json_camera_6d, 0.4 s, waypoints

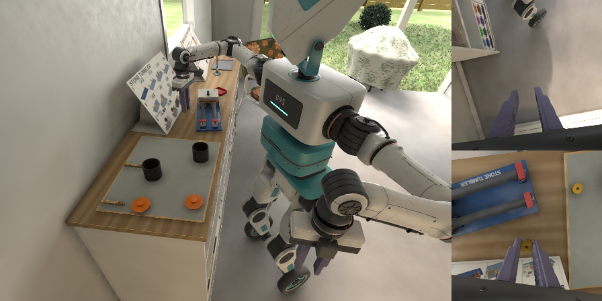R -197 -207 1238, -2 77 64, -36 59 -72, 22. L 189 267 580, -2 77 64, 99 12 -11, 32. Base. Camera 750, 2 -77 -64
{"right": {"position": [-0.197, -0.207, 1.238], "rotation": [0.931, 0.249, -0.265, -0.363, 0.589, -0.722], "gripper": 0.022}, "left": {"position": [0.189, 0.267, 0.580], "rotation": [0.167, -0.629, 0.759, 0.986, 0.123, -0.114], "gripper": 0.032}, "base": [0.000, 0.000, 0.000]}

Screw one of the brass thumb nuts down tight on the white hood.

{"right": {"position": [-0.160, -0.320, 1.353], "rotation": [0.931, 0.249, -0.267, -0.364, 0.592, -0.719], "gripper": 0.000}, "left": {"position": [0.188, 0.267, 0.580], "rotation": [0.167, -0.628, 0.760, 0.986, 0.123, -0.115], "gripper": 0.032}, "base": [0.000, 0.000, 0.000]}
